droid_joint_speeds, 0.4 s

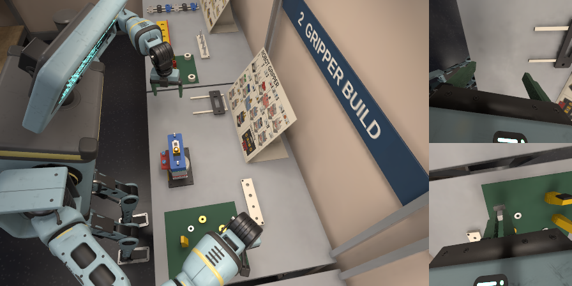R joints 102 58 -87 92 -95 86 -62, 519 -376 68, 0 0 -100, -100 -9 0, 11. L joints 124 71 -103 133 -88 86 -43, 358 304 129, 0 0 -100, 97 -25 0, 102. Torso joints 450. Base. Camera 384 -565 971, 13 56 -82, 98 -18 3

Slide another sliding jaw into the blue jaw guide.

[0.02, 0.00, 0.01, 0.06, 0.01, 0.03, 0.06, 1.00, 0.00, 0.00, 0.00, 0.00, 0.00, 0.00, 0.00, 0.08, 0.000, 0.000, 0.000, 0.000]
